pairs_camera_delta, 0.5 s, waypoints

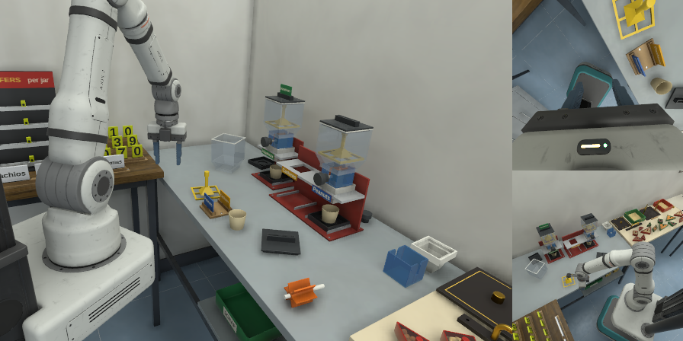R -280 -32 1101, -7 92 38, 100 5 8, 55. Base. Camera 585, 7 -92 -38

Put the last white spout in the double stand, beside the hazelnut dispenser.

position x=+0 y=+0 z=+0 | base forward=+1 left=+6 turn_left=-16.5
